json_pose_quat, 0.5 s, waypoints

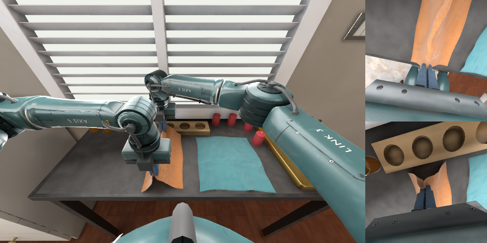R 504 82 87, 0 0 -100, 0 -100 0, 2. L 315 86 87, 1 0 -100, 0 -100 0, 2. Base. Head 0 38. Camera 116 0 435, 79 0 -62, 0 -100 0
{"right": {"position": [0.504, 0.082, 0.087], "rotation": [0.001, 1.000, -0.002, 0.001], "gripper": 0.002}, "left": {"position": [0.315, 0.086, 0.087], "rotation": [0.002, 1.000, 0.001, 0.005], "gripper": 0.002}, "base": [0.000, 0.000, 0.000], "head": [0.000, 0.664]}

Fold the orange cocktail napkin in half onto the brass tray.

{"right": {"position": [0.507, 0.080, 0.140], "rotation": [0.001, 1.000, -0.002, 0.002], "gripper": 0.000}, "left": {"position": [0.317, 0.083, 0.140], "rotation": [0.003, 1.000, 0.000, 0.005], "gripper": 0.000}, "head": [-0.003, 0.665]}
